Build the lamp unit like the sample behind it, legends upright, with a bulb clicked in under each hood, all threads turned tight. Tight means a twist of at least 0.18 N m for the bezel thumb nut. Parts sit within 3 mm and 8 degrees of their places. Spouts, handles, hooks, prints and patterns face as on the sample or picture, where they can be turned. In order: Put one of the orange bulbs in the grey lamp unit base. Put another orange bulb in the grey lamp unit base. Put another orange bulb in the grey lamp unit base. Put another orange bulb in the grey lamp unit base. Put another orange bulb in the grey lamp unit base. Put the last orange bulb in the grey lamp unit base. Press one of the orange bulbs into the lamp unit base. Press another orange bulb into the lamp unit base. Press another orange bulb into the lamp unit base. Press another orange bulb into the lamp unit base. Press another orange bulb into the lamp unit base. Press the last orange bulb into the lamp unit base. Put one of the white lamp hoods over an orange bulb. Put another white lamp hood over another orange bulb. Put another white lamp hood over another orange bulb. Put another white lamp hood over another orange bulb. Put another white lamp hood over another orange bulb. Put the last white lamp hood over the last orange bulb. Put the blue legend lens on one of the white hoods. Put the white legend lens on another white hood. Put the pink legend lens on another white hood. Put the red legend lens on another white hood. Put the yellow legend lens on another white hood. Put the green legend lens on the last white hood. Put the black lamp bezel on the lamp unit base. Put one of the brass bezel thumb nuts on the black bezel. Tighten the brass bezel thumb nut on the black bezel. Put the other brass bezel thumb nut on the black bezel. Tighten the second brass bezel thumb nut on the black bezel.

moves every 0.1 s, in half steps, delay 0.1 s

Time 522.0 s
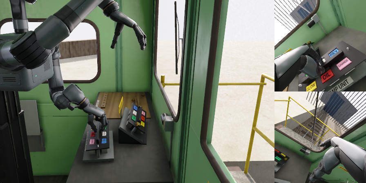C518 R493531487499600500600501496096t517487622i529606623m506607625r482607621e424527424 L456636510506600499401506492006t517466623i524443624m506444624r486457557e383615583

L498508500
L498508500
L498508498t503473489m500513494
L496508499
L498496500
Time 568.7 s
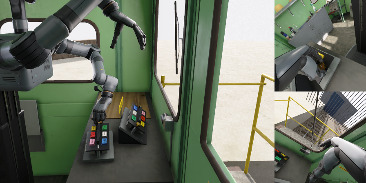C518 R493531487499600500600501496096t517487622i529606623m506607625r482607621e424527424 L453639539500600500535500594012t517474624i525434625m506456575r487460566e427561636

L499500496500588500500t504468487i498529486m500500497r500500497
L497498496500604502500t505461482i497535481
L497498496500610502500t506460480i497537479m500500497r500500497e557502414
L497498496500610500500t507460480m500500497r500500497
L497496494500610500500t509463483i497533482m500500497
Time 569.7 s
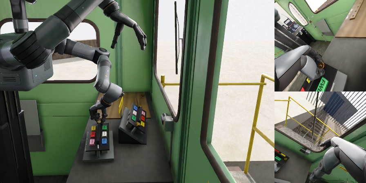C518 R493531487499600500600501496096t517487622i529606623m506607625r482607621e424527424 L452640539500600499587500451007t516470623i525437624m506456567r487460559e446562602

Lt502493498i499506498m500499498r500499498
Lt502493499i500505499m500499498
L498498500500496500500t501496499i500503499m500499500r500499500
L498498498500494500500t500499500i500501500m500501501r500501501
L500500498500466500500t500500499i500499500
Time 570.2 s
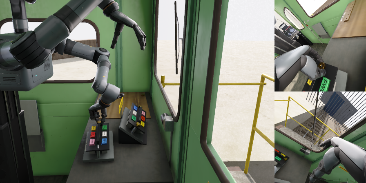C518 R493531487499600500600501496096t517487622i529606623m506607625r482607621e424527424 L452640539500600500585500447010t517473624i525436625m506455564r487458556e447562601

L500500498500422498500t500501500i500498500
L502500500500392498500t500502500i500498500e477504569
L502500502500380500500t501502500i500498500
L504500501500378500500t501502500i500498500
L502500502500378500500t500503500m500500503r500500503
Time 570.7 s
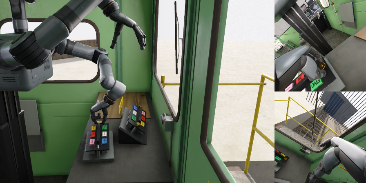C518 R493531487499600500600501496096t517487622i529606623m506607625r482607621e424527424 L452640539501600501599499515014t517475623i525433625m506456565r487459558e442563613

L502500502500378500500t499502500i500499500m500500506r500501505e440490593
L503502504500380500500i500499500m500500506r500501506
L500500502498406500500i500499500m500500506r500500506
L498498500496452499500m500500504r500500504
Lm500500503
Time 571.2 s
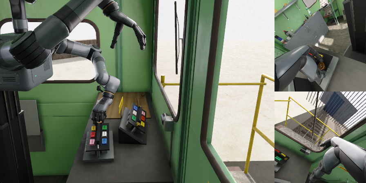C518 R493531487499600500600501496096t517487622i529606623m506607625r482607621e424527424 L453640539499600501536499593017t517477623i525431625m506457571r487460564e428562635

Lr500500501
Lr500500501
L500500500
hold
L500500500m500500501
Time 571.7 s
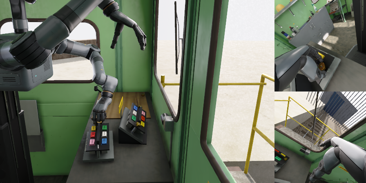C518 R493531487499600500600501496096t517487622i529606623m506607625r482607621e424527424 L453639539500600500531500595017t517478623i526431625m506457574r487460567e426562636

L502500500
hold
hold
hold
Lt500498500i500502500
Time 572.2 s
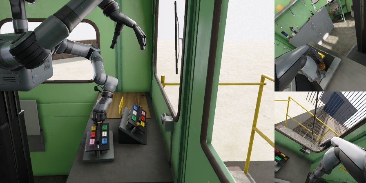C518 R493531487499600500600501496096t517487622i529606623m506607625r482607621e424527424 L453639539500600500531500595017t517477623i526431625m506457575r487460567e427562636

L500500500500504500500t500495500i499504500
L500500500502524500500
L500500498500546500500t500496500i500504500
L497498496500574500500t501496499i500505499
L497498496500598500500t502479493i498520492m500500498r500500498e556504430
L498498498500608502500t504465485i497533483m500500497r500500497
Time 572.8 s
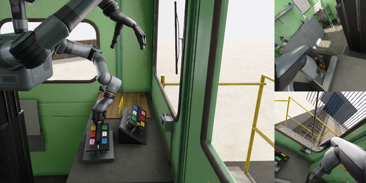C518 R493531487499600500600501496096t517487622i529606623m506607625r482607621e424527424 L453640539501600500567500574010t517473623i525435625m506457575r487460567e435563626

L498498498500610502500t504463484i497534482
L498496498500610500500t505465485m500500497r500500497e545498414
L498496498500610500500t508468486i498531484m500500497r500500497
L498496498502610500500t509473490i498526488m500500497
L498496498502602498500t509480494i498520492m500500497r500500497e524488437
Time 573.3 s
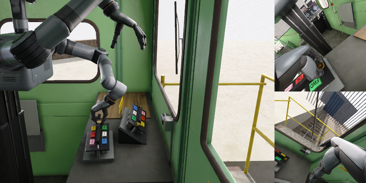C518 R493531487499600500600501496096t517487622i529606623m506607625r482607621e424527424 L452640539500600499600500493006t511470622i525438624m506457571r487460562e444563609

L498496498502564498500t509486496i499514495m500500497
L500496498500524500500t507490498i499510497m500500497r500500497
L500498500500504500500t505493499i499508498m500500497r500499497
Lt503495499i499506498m500500497
Lm500499498r500499499
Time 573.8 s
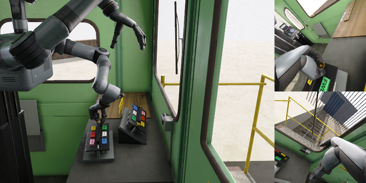C518 R493531487499600500600501496096t517487622i529606623m506607625r482607621e424527424 L452640539499600500585500447008t517471623i525436625m506457566r487460558e447562601

Lr500498499
L500498500500498500500t501497499i499503499r500499500
L500498500500494500500t500501500i500501500m500501501r500501500
L500498500500466498500i500499500m500501501
L502500500500422498500t500502500i500499500
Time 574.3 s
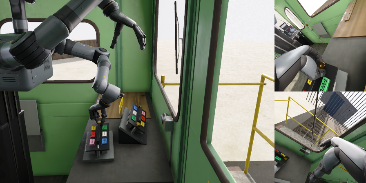C518 R493531487499600500600501496096t517487622i529606623m506607625r482607621e424527424 L452640539500600500587500451010t516473623i525435625m506456565r487459557e446562602

L502500498500392500500t500502500i500498500e476506567
L502500500500382500500t500503500i500498500
L502500500500380500500t500503500i500497500
L502502502500380500500i500498500m500500502r500500502e448498591
L502500502500378500500m500500505r500501505
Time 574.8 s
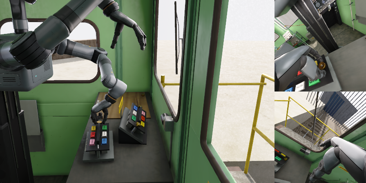C518 R493531487499600500600501496096t517487622i529606623m506607625r482607621e424527424 L453640539500600501593499537015t516476623i525432625m506457565r487459557e440563618

L500500502500378500500m500500506r500501506
L498500500498406500500m500500506r500501506
L498498500496454499500m500499505r500500505
hold
Lr500499502
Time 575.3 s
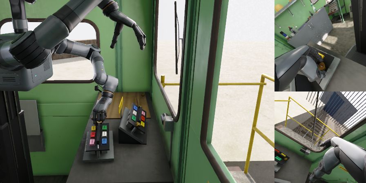C518 R493531487499600500600500496096t517487622i529606623m506607625r482607621e424527424 L453639539500600500531500595016t516477623i526430625m506457573r487461565e427561636

Lm500500501
hold
Lt501498500i500503500
Lt501496500i500505500
L500502500500504500500e507494495
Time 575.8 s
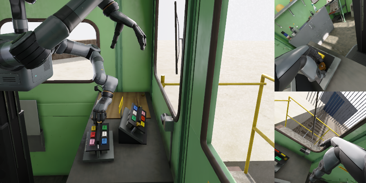C518 R493531487499600500600501496096t517487622i529606623m506607625r482607621e424527424 L453639539500600500531500595015t517476623i525432625m506456575r487460567e427561636

L500502500500522500500t500496500i500503500
L500500498500546500500t501490498i499510497m500500499r500500499
L497498496500576500500t502479493i498521491m500500497r500500497
L497498496500598500500t503474490i498526488
L498498498500608500500t503473490i498526488m500500497r500500497
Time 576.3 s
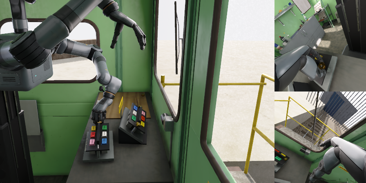C518 R493531487499600500600501496096t517487622i529606623m506607625r482607621e424527424 L453640539500600500567500574008t516472623i525437624m506456573r487460565e435563626

L498496498500608500500t505470488i498529486m500500497r500500497e553500414
L498496498502610500500t505470488i497530485m500500497r500500497
L498496498502610500500t506472490i498527488m500500497r500500497
L498496498502610500500t506476492i498523490m500500497r500500497
L498496500500602500500t506480494i498520492m500500497e524488435
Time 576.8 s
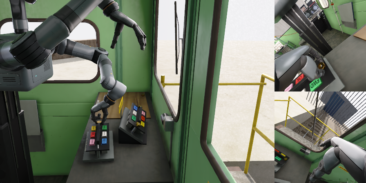C518 R493531487499600500600501496096t517487622i529606623m506607625r482607621e424527424 L452640539500600500600500493007t514471623i525438624m506456569r487460561e444563609

L500496500502564500500t506485496i499515495m500500497r500499497
L500496500502524498500t504489497i499511496m500500497
Lt503492498i499509497
Lt502494499i499507498m500499498r500499499
L500498500500500500500i499509497r500498499
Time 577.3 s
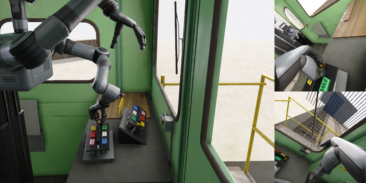C518 R493531487499600500600501496096t517487622i529606623m506607625r482607621e424527424 L452640539500600500585500447009t516472623i525436625m506456564r487459557e447561601

Lt503488497i499513496
L500498500500498500500t501494498i499507498r500500501
L502498500500494500500t499500500i500499500m500501501r500501501
L502498500500468500500t500501500
L502498498500422500500t500502500i500498500r500501500
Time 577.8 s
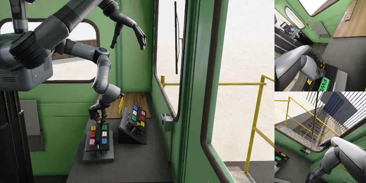C518 R493531487499600500600501496096t517487622i529606623m506607625r482607621e424527424 L452640539500600500587500451011t516472623i525435625m506456564r487458557e447562601

L502500498500390500500t501503500i500499500e475508569
L502502500500382500500t500503500i500498500
L502500502500380500500
L502500502500380500500t500502500m500500501r500500501e448496593
L502500502500380500500i500499500m500500505r500501505
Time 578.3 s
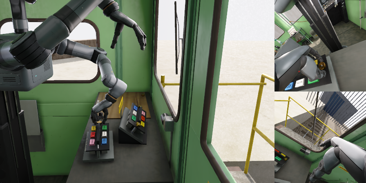C518 R493531487499600500600501496096t517487622i529606623m506607625r482607621e424527424 L453640539500600501588500547015t516476623i525432625m506456564r487459557e440564618

L500502502500384498500m500500506
L498500500500406498500i500499500m500500506r500501506e451482563
L498500498498450500500m500500506r500500505
hold
L500502500
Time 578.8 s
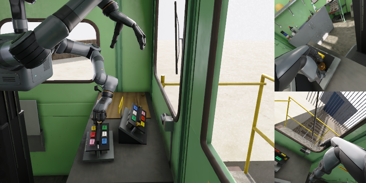C518 R493531487500600500600500496096t517487622i529606623m506607625r482607621e424527424 L453639539500600500531500595017t516477623i526431625m506456573r487460565e428560635

Lr500500501
Lt501496500i500505500m500500501r500500501
hold
L498500500500512500500
L498500498500532500500i500504499
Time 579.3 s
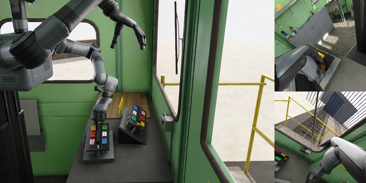C518 R493531487499600500600501496096t517487622i529606623m506607625r482607621e424527424 L453640539500600500532500595013t517475623i525434625m506456575r487460566e428560636

L500500498500558500500t502485496i499515494m500500498r500500498
L499500496500584500500t503473490i498526488m500500497r500500497
L499498496498602500500t504466486i498532484
L498498498498610500500t504465484i497533482m500500497r500500497
L498496498500610500500t505465485i497534482m500500497r500500497e551498413
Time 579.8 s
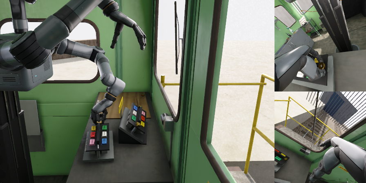C518 R493531487499600500600501496096t517487622i529606623m506607625r482607621e424527424 L452640539500600499590500544007t515471622i525438624m506456572r487459563e438563621

L497496496502610500500t506468487i497532484m500500497
L497496496500610500500t508472489i498528487m500500497r500500497
L497496496500610500500t508477492i498522490m500500497e529490426
L498496498502590500500t507484495i499516494m500500497r500499497
L500496498502548498500t505489498i499511497m500500497r500499497
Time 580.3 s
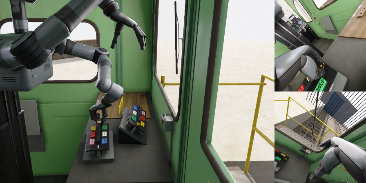C518 R493531487499600500600501496096t517487622i529606623m506607625r482607621e424527424 L452640539499600500591501458008t515471623i525438624m506456567r487459560e446562604

Lt503492499i499508498m500500497
L500498500t502495499i500507498m500499498r500499498
Lt501497499i499505498
L500498500500498500500t501498499i500503499r500499500
L500498498500494500500t500499500i500501500m500501501r500501501
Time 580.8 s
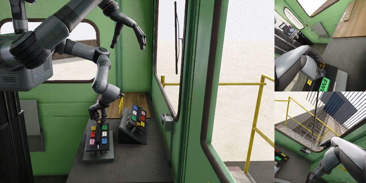C518 R493531487499600500600501496096t517487622i529606623m506607625r482607621e424527424 L452640539500600500585500447011t517473623i525436625m506455564r486458556e447561601

L500500498500470500500t500500501i500499500m500501501r500501501
L502500498500428500500t500501500i500499500
L502500500500394500500t500502500i500498500e478504564
L504500501500380500500t500503500i500498500
L504500501500380500500t500504500i500497500
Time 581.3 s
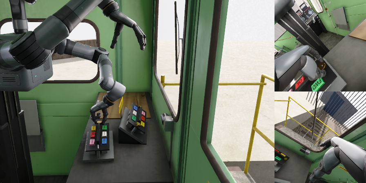C518 R493531487499600500600501496096t517487622i529606623m506607625r482607621e424527424 L452640539500600501600500502013t517475624i525433625m506456565r487459557e444562608

L502502502500380500500t500503500m500500504r500501503
L500502502500380500500t500501500m500500506r500501505e444490590
L500500502500382498500m500500506r500501506
L500500502500400498500m500500504r500500505
L500500500498446500500m500500503
